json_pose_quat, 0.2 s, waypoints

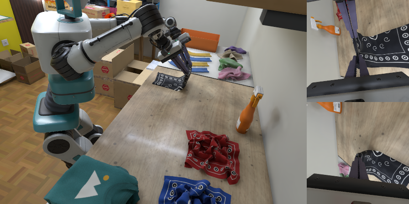R 617 -78 994, 67 -16 -72, -59 47 -66, 2. L 677 0 992, 26 -65 -71, -59 47 -65, 10. Base. Camera 96 -926 1466, 31 75 -58, 94 -33 9
{"right": {"position": [0.617, -0.078, 0.994], "rotation": [0.276, -0.450, 0.811, -0.251], "gripper": 0.002}, "left": {"position": [0.677, 0.000, 0.992], "rotation": [0.002, -0.346, 0.858, -0.379], "gripper": 0.010}, "base": [0.000, 0.000, 0.000]}

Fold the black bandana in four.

{"right": {"position": [0.635, -0.092, 0.972], "rotation": [0.288, -0.449, 0.799, -0.279], "gripper": 0.001}, "left": {"position": [0.695, -0.013, 0.970], "rotation": [0.015, -0.339, 0.850, -0.403], "gripper": 0.006}}
